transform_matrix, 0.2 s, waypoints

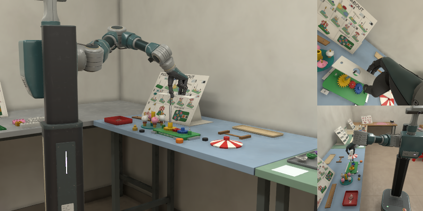R 60 -584 197, 1 -1 -100, 22 -98 1, 35, tips 14 20 124, 23 69 125, 6 70 125, -10 43 56, -22 42 51. Base. Camera -1556 307 424, 89 -44 -15, -44 -90 0
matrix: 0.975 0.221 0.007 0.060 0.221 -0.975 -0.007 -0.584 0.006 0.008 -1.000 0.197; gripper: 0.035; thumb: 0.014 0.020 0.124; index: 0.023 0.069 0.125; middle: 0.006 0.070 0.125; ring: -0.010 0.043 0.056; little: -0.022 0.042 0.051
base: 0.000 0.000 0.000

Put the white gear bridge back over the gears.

matrix: 0.981 0.196 0.010 0.062 0.196 -0.981 -0.008 -0.585 0.008 0.010 -1.000 0.166; gripper: 0.020; thumb: 0.015 0.039 0.121; index: 0.023 0.059 0.124; middle: 0.006 0.062 0.123; little: -0.021 0.042 0.051
